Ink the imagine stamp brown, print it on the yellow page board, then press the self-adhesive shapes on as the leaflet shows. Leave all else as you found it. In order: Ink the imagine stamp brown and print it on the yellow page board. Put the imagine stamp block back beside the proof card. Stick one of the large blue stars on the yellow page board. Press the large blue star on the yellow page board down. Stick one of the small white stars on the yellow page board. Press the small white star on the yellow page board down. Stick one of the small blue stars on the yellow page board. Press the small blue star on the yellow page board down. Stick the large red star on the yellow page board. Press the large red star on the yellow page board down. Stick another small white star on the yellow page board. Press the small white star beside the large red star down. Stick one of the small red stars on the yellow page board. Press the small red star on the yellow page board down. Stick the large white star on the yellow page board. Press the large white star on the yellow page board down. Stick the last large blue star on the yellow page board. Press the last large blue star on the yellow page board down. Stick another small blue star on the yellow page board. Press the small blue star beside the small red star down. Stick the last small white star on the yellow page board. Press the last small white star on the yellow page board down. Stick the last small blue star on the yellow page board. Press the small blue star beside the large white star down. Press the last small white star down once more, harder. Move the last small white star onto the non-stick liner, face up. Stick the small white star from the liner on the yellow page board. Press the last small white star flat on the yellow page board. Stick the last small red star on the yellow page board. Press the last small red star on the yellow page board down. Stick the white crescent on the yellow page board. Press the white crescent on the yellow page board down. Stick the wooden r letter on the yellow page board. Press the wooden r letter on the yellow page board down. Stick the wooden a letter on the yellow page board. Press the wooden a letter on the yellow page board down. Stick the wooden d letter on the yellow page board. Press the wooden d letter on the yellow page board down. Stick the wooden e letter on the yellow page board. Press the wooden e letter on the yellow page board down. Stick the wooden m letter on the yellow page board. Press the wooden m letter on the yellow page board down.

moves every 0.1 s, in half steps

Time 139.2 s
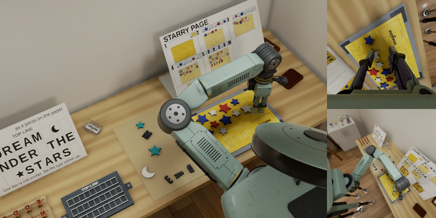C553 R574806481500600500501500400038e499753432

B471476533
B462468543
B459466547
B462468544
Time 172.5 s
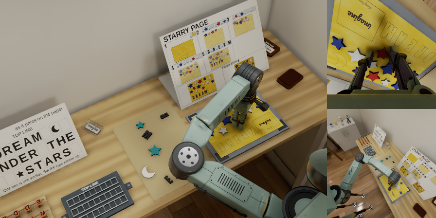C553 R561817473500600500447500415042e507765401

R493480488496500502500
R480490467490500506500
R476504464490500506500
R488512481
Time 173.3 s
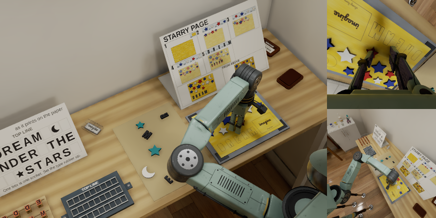C553 R557816467497600495447494416042e506763398

R497486497498498501500
R483476490506482498500
R463472479513464495500
R446478470509448496500
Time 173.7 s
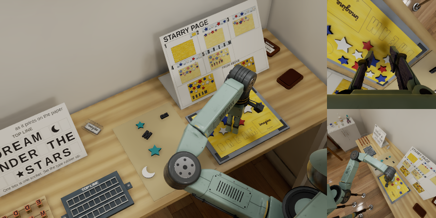C553 R551811464499600500463500407042e504761391

R439484467504438498500
R436490466499434498500
R436492466499434498500
R434496467498432501500e497478441
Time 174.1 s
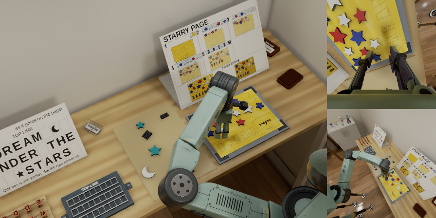C553 R537809457501600500513500401042e500758376

R434496467498432501500e500474439
R434496467500432500500e501480441
R436498466500434500500
R435500464500434500500
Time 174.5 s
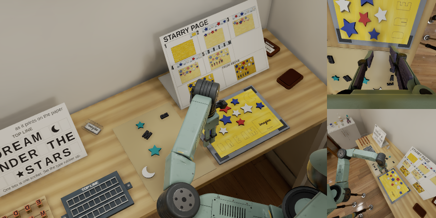C553 R523808449501600500560500420042e500754363

R435500464498434501500e498506453
R433500465498432501500e494520459
R436502466500434500500e499510457
R436502466501434502500e506496458
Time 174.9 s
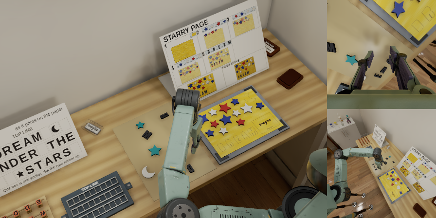C553 R510809443501600500589499455042e500756353

R436500466499434503500
R433502465498434501500
R433504465500434500500
R436504466500434500500
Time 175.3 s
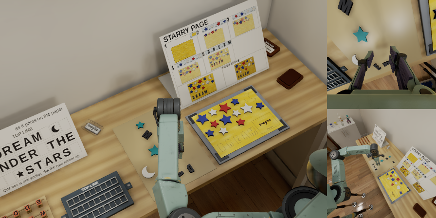C553 R494809434500600500600500510042e502754345

R435506464500432500500e498518475
R436508466500434500500e495524478
R434510467499434503500e500510480
R444510469499442503500
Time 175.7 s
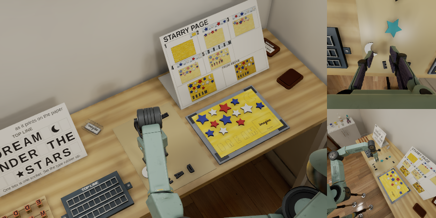C553 R481811428500600500586500552042e502756340

R452512474500450500500
R467512483505466496500
R478512490510478492500
R490508496508488492500
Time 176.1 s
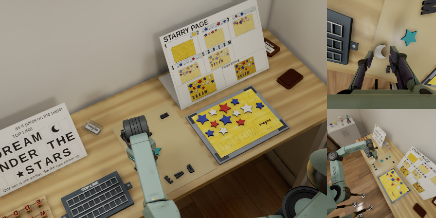C553 R473813424504600505566494575042e502758337

hold
hold
hold
R501510497499500503500
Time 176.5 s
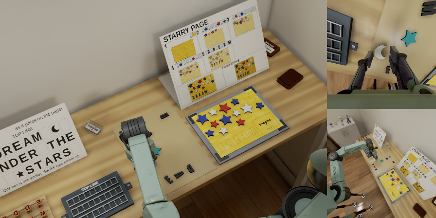C553 R473814424505600505566493575042e502759336

R503520497
R504524498
R502522499
R500516500
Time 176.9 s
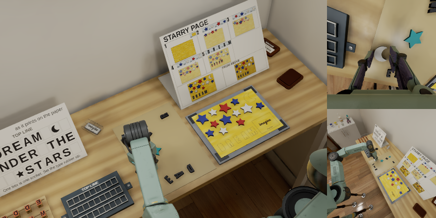C553 R474818423504600505566494575042e501761335

R500510500
hold
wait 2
R500500500500500500488
hold
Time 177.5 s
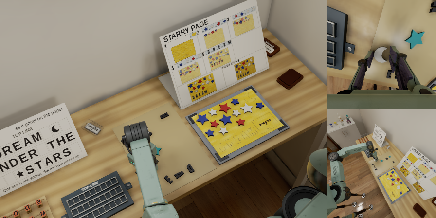C553 R474819423504600505566494575042e501761335

hold
hold
hold
hold
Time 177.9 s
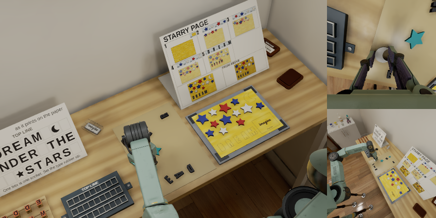C553 R474819423504600505566494575033e501761335

R500494500500500500495
R500484500
R510474509
R531468526
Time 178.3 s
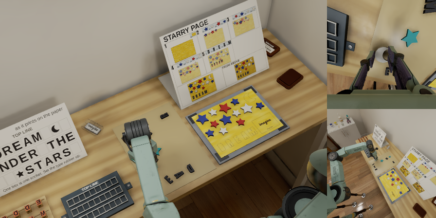C553 R475815425504600505566494575033e502760336

R553470543498502501500
R572476559498504501500
R582482565500504500500
R583488567502504499500
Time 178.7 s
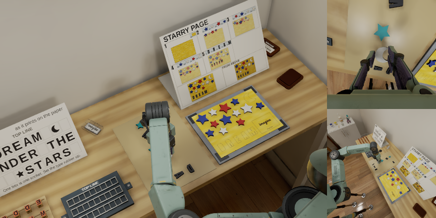C553 R491810437503600504568495573033e501755344

R583490569501504497500e485516558
R583492569499504498500e485520567
R586496570500504500500e493504572
R585496568
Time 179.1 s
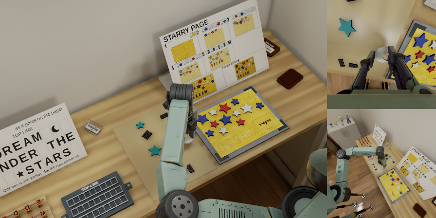C553 R508809451504600504570495571033e500756359

R583496567502504499500
R583498567
R583498567500504500500e507512584
R583498567500504500500e509524588
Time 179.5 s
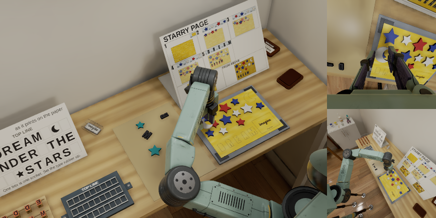C553 R528808467504600504572495569033e501755376

R586502570502504499500e516518589
R583502569502504499500e526504587
R584502566e533496584
R583504569500504500500
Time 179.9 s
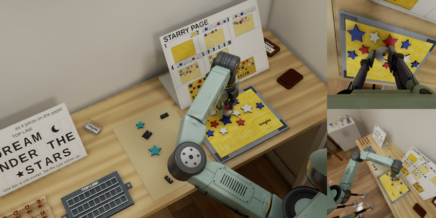C553 R547809482504600503574495567033e507757396

R581506568
R583508567502504499500
R579510564
R566512555503502501500
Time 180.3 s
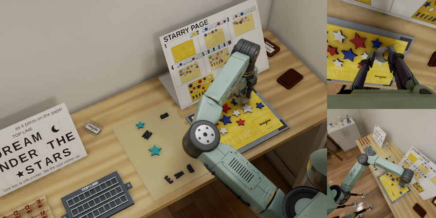C553 R563811495504600503575495566033e518757414

R550514542503502501500
R533516527502502499500
R517512515
R507506506
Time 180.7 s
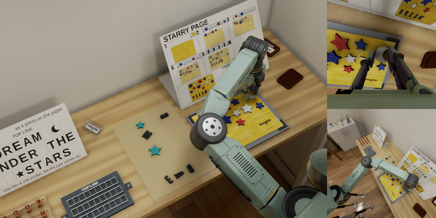C553 R571813502504600504576494565033e524759421

hold
hold
hold
R497506499
R497512499498500501500
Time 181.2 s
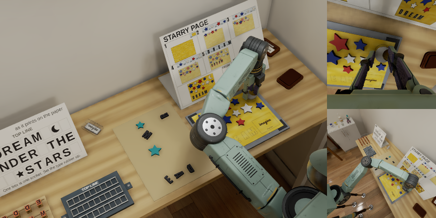C553 R571814502504600504576494565033e524759421

R497516499
R500514500
R500510500
R500508500
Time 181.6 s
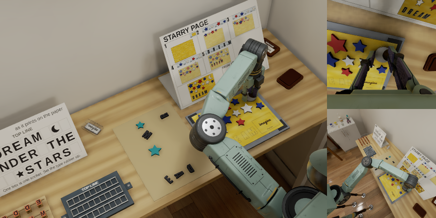C553 R571817501504600503576495565033e524760421

hold
hold
R500502500500500500510
R500502500500500500509
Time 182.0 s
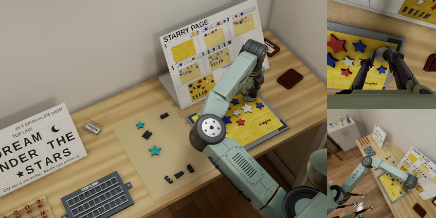C553 R571817501504600503576495565035e523760421

hold
hold
R499500498
R499490498
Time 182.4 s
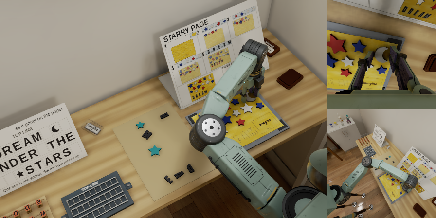C553 R571817501504600503576495565042e523760421

R501480502
R514484512505500496500
R524496520509500490500
R518508516508500492500
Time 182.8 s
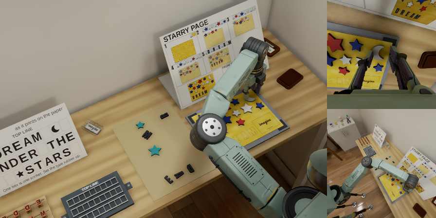C553 R574815503508600506576490564042e524760421

R507514506
R502510499
hold
hold
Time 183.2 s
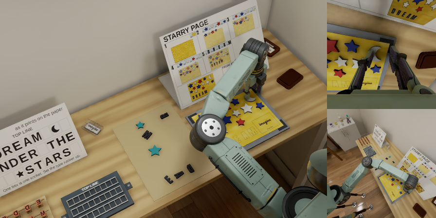C553 R574816504508599508576488564042e524761422

R502498499
R497488497
R479476487495502504500
R457470475491504510500
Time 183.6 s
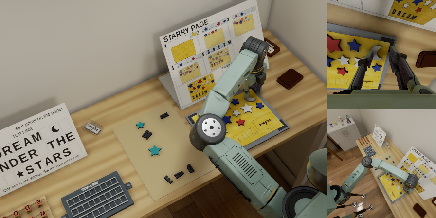C553 R573813503507600506576491564042e524759421

R437474464492506508500
R421484457496506502500
R411488453500506500500
R413492454500506500500
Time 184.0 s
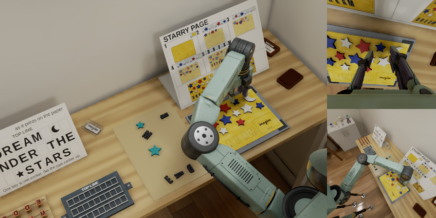C553 R556809494504600504579495561042e516757410

R412496455498506501500
R409498458498508501500
R407500459498508501500
R408502463500506500500e469516448
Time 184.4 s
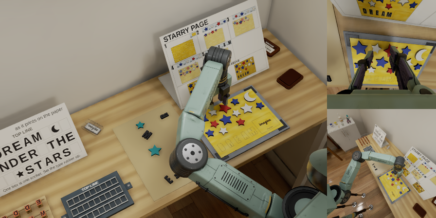C553 R536808485504600503583495556042e508757397

R407504465500506500500
R406506468498506501500
R404506473498506501500
R403508482500506500500
